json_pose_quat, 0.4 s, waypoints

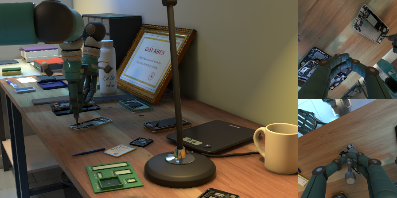R 499 -89 65, 1 0 -100, 34 94 0, 4, tips 0 -11 144, 12 11 146, -12 11 146. L 564 47 53, -28 -13 -95, -70 -65 29, 0, tips 0 5 145, 12 -3 147, -12 -5 146. Base. Camera 172 -1256 391, 43 87 -25, 90 -45 -2
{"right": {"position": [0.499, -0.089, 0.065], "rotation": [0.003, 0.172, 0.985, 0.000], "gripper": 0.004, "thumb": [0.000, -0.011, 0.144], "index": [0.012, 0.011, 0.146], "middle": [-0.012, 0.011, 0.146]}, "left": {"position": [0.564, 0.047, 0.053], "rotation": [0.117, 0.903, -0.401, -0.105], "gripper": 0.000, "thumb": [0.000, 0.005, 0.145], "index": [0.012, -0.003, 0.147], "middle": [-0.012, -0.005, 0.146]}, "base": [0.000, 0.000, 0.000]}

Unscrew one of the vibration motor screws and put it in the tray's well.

{"right": {"position": [0.500, -0.089, 0.063], "rotation": [0.000, -0.239, 0.971, -0.002], "gripper": 0.000, "thumb": [0.000, 0.009, 0.134], "index": [0.012, -0.006, 0.138], "middle": [-0.012, -0.008, 0.137]}, "left": {"position": [0.564, 0.048, 0.052], "thumb": [0.000, 0.003, 0.144], "index": [0.012, -0.001, 0.146], "middle": [-0.012, -0.004, 0.145]}}
